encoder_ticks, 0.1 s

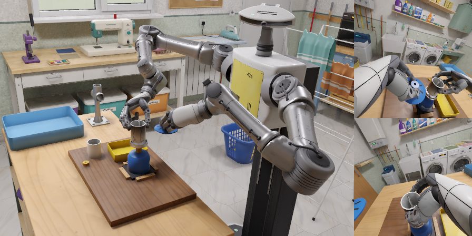R joints 84 65 -82 124 -141 40 -50, 570 -32 232, 8 75 -65, 99 -11 0, 52, tips 13 16 134, 25 83 135, 7 84 135, -11 43 66. L joints 44 68 -25 136 -122 65 -76, 509 112 298, 17 -74 -65, -97 -22 0, 11, tips 15 -30 134, 17 -66 135, 7 -48 69, -11 -46 62. Torso joints 789. Base. Camera 919 1141 818, -36 -84 -41, -92 38 4
3005,2786,1118,3463,447,2502,1484,52,13,16,134,25,83,135,7,84,135,-11,43,66,2552,2824,1769,3599,655,2784,1183,11,15,-30,134,17,-66,135,7,-48,69,-11,-46,62,789,0,0,2048

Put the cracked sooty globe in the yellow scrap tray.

3074,2810,1104,3462,525,2491,1461,37,14,30,132,25,75,134,7,76,133,-11,45,63,2551,2824,1769,3601,654,2783,1184,0,16,-36,133,18,-60,133,7,-48,70,-11,-46,61,790,0,0,2048
